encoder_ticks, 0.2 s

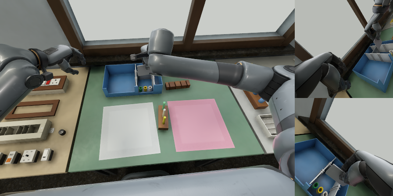R joints 58 50 -64 115 35 -74 70, 597 -48 933, 6 1 -100, 99 15 6, 0, tips 17 39 123, 24 53 125, 6 53 124, -13 42 57. L joints 6 64 -7 129 55 -51 17, 564 238 982, 29 -16 -94, -83 44 -33, 30, tips 17 -23 124, 26 -70 125, 6 -70 124, -13 -41 67. Torso joints 619. Base. Camera 122 -6 1362, 56 -5 -83, -9 -100 0
2704,2618,1318,3355,2448,1207,2846,0,17,39,123,24,53,125,6,53,124,-13,42,57,2121,2772,1963,3517,2670,1471,2239,30,17,-23,124,26,-70,125,6,-70,124,-13,-41,67,619,0,0,2048

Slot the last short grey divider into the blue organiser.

2711,2580,1303,3333,2418,1162,2906,0,19,58,115,23,42,120,6,46,121,-13,42,57,2121,2772,1962,3517,2669,1471,2238,30,17,-24,124,26,-70,125,6,-70,124,-13,-41,67,620,0,0,2048
